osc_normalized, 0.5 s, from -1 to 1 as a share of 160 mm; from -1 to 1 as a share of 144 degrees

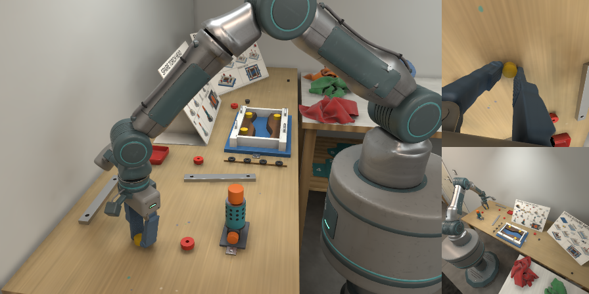R 628 218 21, 7 -6 -100, 81 -58 9, 24. Base. Camera 355 831 598, 12 -87 -48, -99 -13 0

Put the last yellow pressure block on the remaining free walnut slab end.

[-0.339, -0.574, 0.093, 0.002, 0.002, 0.153, 0.99, 0.000, 0.000, 0.000]
